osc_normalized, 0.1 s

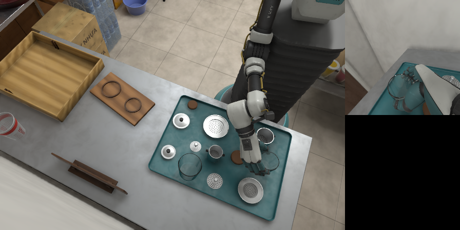R 587 -95 78, 3 71 -70, 100 -4 0, 62, tips 15 10 125, 21 88 125, 4 87 125, -12 82 122, -27 84 109. Base. Camera 902 -380 943, -44 -10 -89, -21 98 0

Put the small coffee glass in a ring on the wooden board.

[-0.034, -0.080, 0.071, -0.006, 0.002, -0.076, 0.02, 0.000, 0.000, 0.000, 0.000, 0.000, 0.000, 0.000, 0.000, 0.000, 0.000, 0.000, 0.000, 0.000, 0.000, 0.000, 0.000, 0.000, 0.000]
